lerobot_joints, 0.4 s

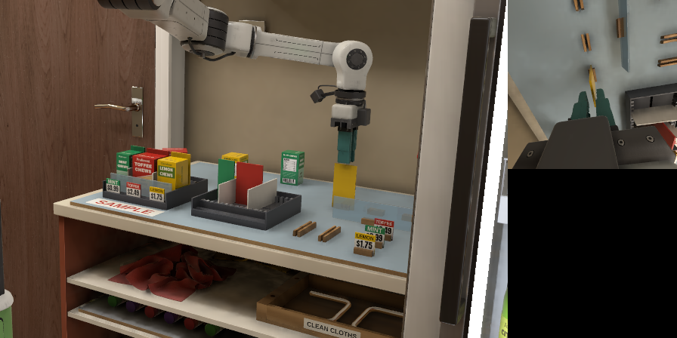R joints -19 75 92 72 -76 -83 36, 851 -198 131, 0 0 -100, -100 -1 0, 16. Torso joints 558. Base. Camera -579 -747 436, 85 47 -22, 49 -87 4
{"j1.pos": -19.2, "j2.pos": 75.2, "j3.pos": 92.2, "j4.pos": 72.1, "j5.pos": -76.4, "j6.pos": -83.2, "j7.pos": 35.6, "grip.pos": 17, "t1.pos": 557.8, "forward.pos": 0.0, "left.pos": 0.0, "turn_left.pos": 0.0}

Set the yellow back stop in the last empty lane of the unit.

{"j1.pos": -18.7, "j2.pos": 72.9, "j3.pos": 92.9, "j4.pos": 70.2, "j5.pos": -74.7, "j6.pos": -81.4, "j7.pos": 36.5, "grip.pos": 17, "t1.pos": 557.9, "forward.pos": 0.1, "left.pos": -0.2, "turn_left.pos": 0.0}
